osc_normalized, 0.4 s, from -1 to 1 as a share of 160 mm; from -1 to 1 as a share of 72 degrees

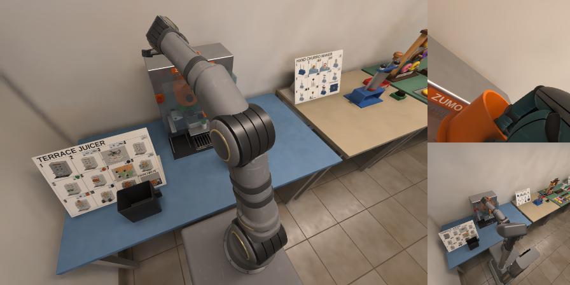R 620 8 500, 29 -18 -94, 81 -48 34, 0, tips 14 34 104, 17 45 105, 3 46 105. Base. Camera 11 132 786, 60 -23 -77, -36 -93 0

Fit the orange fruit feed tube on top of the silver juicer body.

[0.092, -0.112, -0.057, 0.000, 0.000, 0.000, 0.99, -0.011, 0.004, 0.001, 0.000, 0.000, 0.000, 0.000, 0.000, 0.000, 0.000, 0.000, 0.000]
